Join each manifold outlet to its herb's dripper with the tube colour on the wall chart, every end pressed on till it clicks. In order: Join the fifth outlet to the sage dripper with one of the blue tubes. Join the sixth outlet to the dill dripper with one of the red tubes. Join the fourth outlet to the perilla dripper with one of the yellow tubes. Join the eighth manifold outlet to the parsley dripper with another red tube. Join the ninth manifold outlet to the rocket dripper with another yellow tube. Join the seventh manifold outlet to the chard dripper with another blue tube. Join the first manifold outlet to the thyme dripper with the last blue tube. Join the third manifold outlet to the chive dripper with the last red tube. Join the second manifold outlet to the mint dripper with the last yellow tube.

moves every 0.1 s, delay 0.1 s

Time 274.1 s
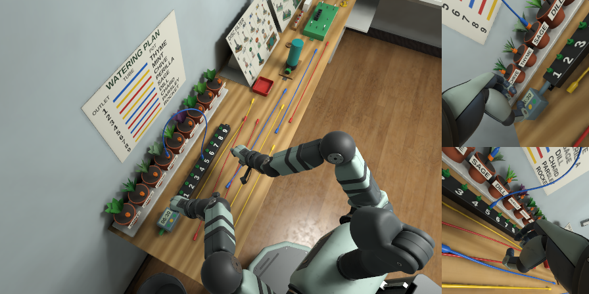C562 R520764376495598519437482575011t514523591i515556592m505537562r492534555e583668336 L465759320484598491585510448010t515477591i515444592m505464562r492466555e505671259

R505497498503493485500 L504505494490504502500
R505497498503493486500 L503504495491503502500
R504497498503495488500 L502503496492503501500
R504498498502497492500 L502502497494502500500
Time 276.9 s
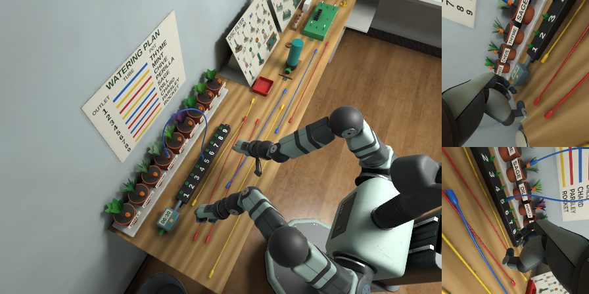C562 R526762384514594531408500540011t514523591i515556592m505537562r492534555e593667357 L488762311488594468594500466010t515477591i515444592m505464562r492466555e543671273

hold
R499503504 L498503497
R497507511 L496507495
R495513519 L492513492
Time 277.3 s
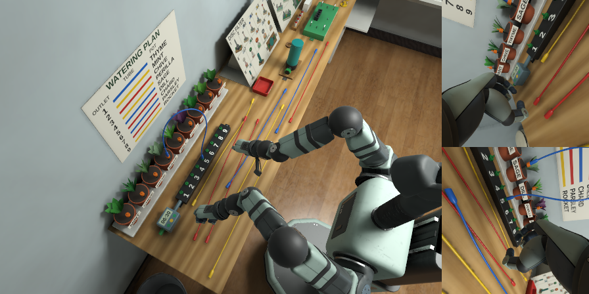C562 R526763385514594531408500540011t514523591i515556592m505537562r492534555e592667358 L488763310489594468594500467010t515477591i515444592m505464562r492466555e543671273

R492517525 L489517490
R490522532 L487522487
R489523535 L485524485
R490522533 L485523486
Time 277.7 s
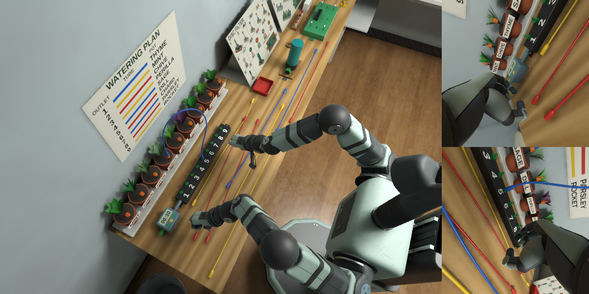C562 R522771396514594531408500540011t514523591i515556592m505537562r492534555e588674364 L483771305489594468594500466010t515477591i515444592m505464562r492466555e539675272

R492519528 L488519488
R494514521 L492514490
R496509515 L494509493
R499504508 L498505496
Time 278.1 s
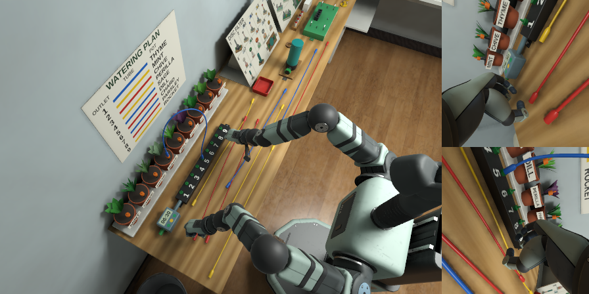C562 R518779407514594531408501540011t514523591i515556592m505537562r492534555e584682371 L478779301489594468594500466010t515477591i515444592m505464562r492466555e534681271

L500501498
hold
R501499499
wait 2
R500500499
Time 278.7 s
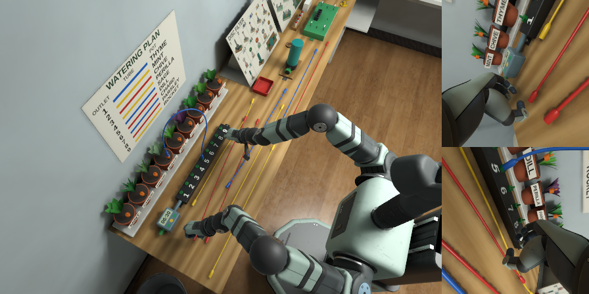C562 R518780408514594531408500540011t514523591i515556592m505537562r492534555e583684372 L477780300489594468594500466010t515477591i515444592m505464562r492466555e533682270

hold
hold
hold
L501504501
L500510501
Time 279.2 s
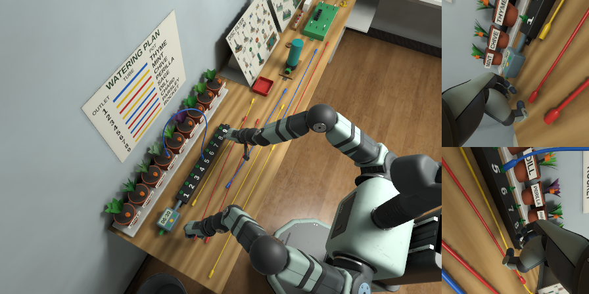C562 R517780408514594531408500540011t514523591i515556592m505537562r492534555e583684372 L477780300489594468594500466010t515477591i515444592m505464562r492466555e533682270

L500515501
L500516502500499500500
L500514501
R501499500 L501511500
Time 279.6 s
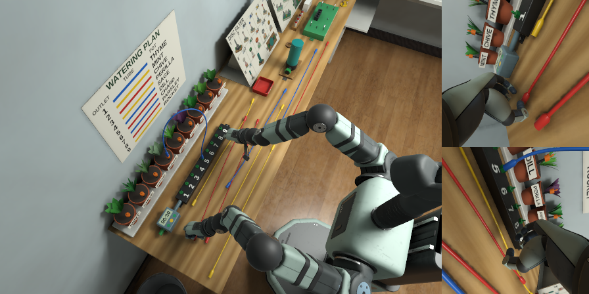C562 R517780408514594532408500540011t514523591i515556592m505537562r492534555e583684372 L477786301489594468594500467010t515477591i515444592m505464562r492466555e531686272

L501509500
L501508500t500498500i500502500
L501506500t499495500i500505500
hold
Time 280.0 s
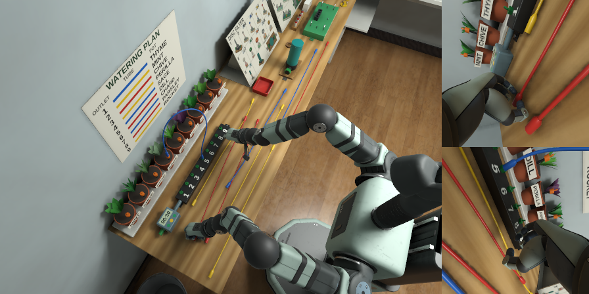C562 R517780408514594531408500540011t514523591i515556592m505537562r492534555e583684372 L477790301489594467594500467009t515476591i515445591m505464562r492466555e530689274

L501501499t500497500i501505500
Li500505500
L502502499t500499500
Lt500502500i500501500
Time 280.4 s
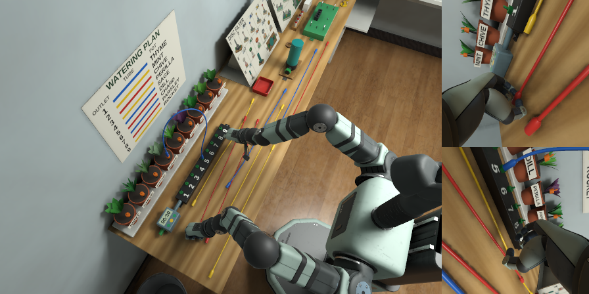C562 R517780408514594531408500540011t514523591i515556592m505537562r492534555e583684372 L476790301489594468594500467003t514472591i515450591m505464562r492466555e530689274

Lt501498498i501503498m500500499r500500499
Lt501494496i501507496m500500497r500500497
Lt501492496i501507496
Lt501492497i501508497m500500497r500500498
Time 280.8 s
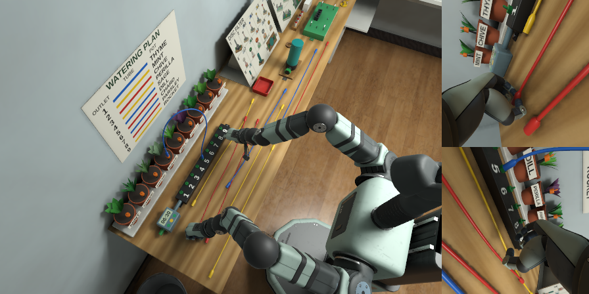C562 R517780408514594531408500540011t514523591i515556592m505537562r492534555e583684372 L476790301489594468594500467001t515472589i515452590m505464560r492466553e530689274

Lm500500497r500500498
Lr500500498
Lt501492497i502509496m500500497r500500498
Lr500500498
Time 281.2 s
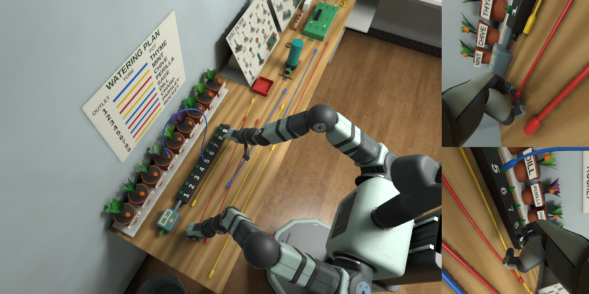C562 R517780408514594531408500540011t514523591i515556592m505537562r492534555e583684372 L476790301489594468594500467001t515471589i515452591m505464557r492466551e530689274

hold
L502501500m500499498r500499498
hold
hold
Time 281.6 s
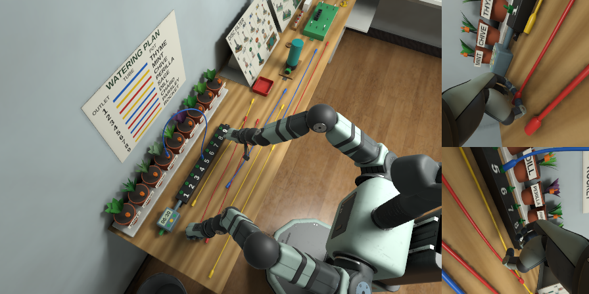C562 R517780408514594532408500540011t514523591i515556592m505537562r492534555e583684372 L476790301489594468595500467001t515471589i517452591m505463554r492466549e530689274

hold
L500499496r500499499
L498496490
L495495483
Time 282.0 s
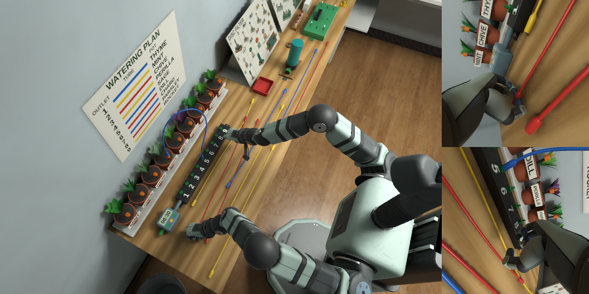C562 R517780408514594531408500540011t514523591i515556592m505537562r492534555e583684372 L476790300489594468594500467001t515471589i517452591m505463553r492465548e530689274

L493495478t501495498i500506497m500500499r500499499
L491497473t500498499i499504498
L490498471
L490498469m500500501r500500501e495501474
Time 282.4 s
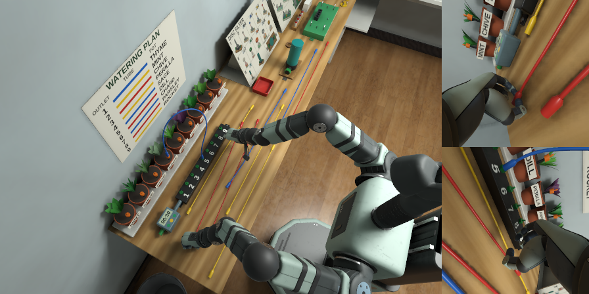C562 R517780408514594531408500540011t514523591i515556592m505537562r492534555e583684372 L473789290489594468594500467002t515472590i516452591m505463552r492464547e529687267

L490498468
L490498469
L490498469
L491498470
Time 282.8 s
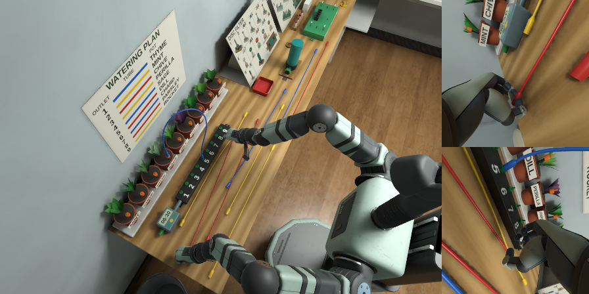C562 R517780408514594532408500540011t514523591i515556592m505537562r492534555e583684372 L468788278489594468594500467002t515472590i515452591m505463553r492464548e528687256

L491498472
L493499477
L495499483
L498499491
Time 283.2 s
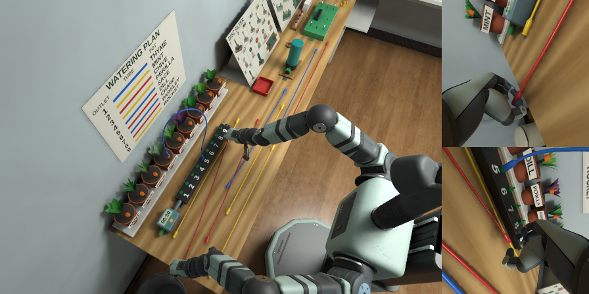C562 R517780408514594532408500540011t514523591i515556592m505537562r492534555e583684372 L464788267489594468594500467002t515472590i515452591m505463553r492464548e528687248

hold
hold
hold
hold
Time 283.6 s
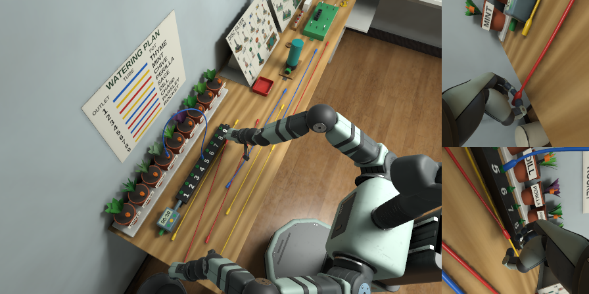C562 R517780408514594532408500540011t514523591i515556592m505537562r492534555e583684372 L464788265489594468594500467002t515472590i515452591m505463553r492464548e528687246

R499500496500499500500t500499500i500501500
R497501490t500498500i500502500
R494502484500498500500t500497500i500503500
R492503480500498501500t500499500i500501500
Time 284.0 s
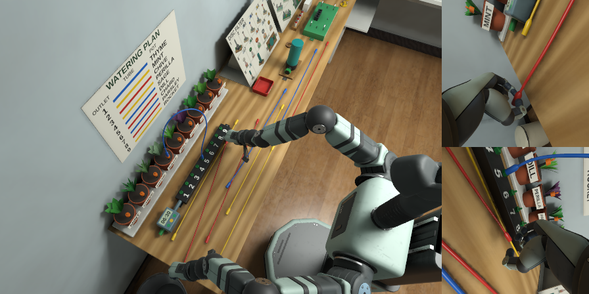C562 R516780405514594532408500539013t514522591i515557592m505537562r492534555e582684371 L464788265489594468594500467002t515472590i515452591m505463553r492464548e528687246

R490504477500497501500t499496500i499504500
R489505475500497500500t499498500i499501500
R489504474500497500500t499496500i499504500
R490504475500497500500t500499500i500501500
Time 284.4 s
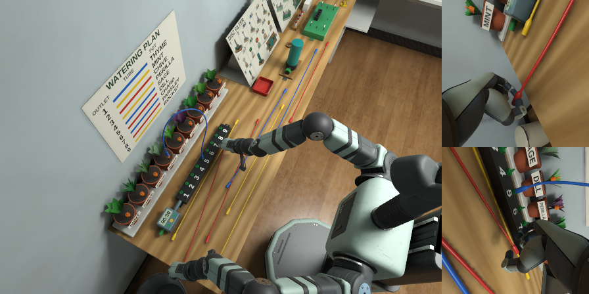C562 R511782396512594532406500535017t514519591i514560592m505537562r492534555e579686366 L464788265489594468594500467002t515472590i515452591m505463553r492464548e528687246

R490504475500497500500t500496500i500504500
R490504476500497500500t500499500i500501500
R490504477t500496500i500504500e493511494
R491504479499498500500t500499500i500501500e494512499 L501498500
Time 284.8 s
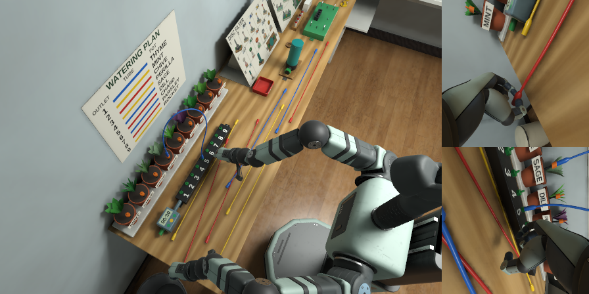C562 R506784385511594533405500531022t513516591i514563592m505537562r492534555e576689360 L464788265489594468594500467002t515472590i515452591m505463553r492464548e528687246

R494504486t499496500i499504500e496510501
R497505492500499501500t499496500i499504500
R500507497 L502499500
R501508498e496510503
